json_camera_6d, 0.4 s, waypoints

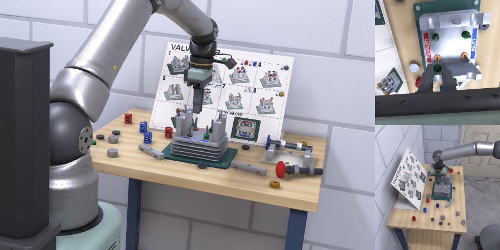R 29 -48 1581, -8 95 29, -27 26 -93, 14. Camera 545, 8 -95 -29
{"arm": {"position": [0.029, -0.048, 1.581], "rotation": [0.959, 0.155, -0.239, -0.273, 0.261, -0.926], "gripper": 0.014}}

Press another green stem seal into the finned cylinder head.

{"arm": {"position": [0.028, -0.043, 1.583], "rotation": [0.958, 0.154, -0.240, -0.274, 0.264, -0.925], "gripper": 0.000}}
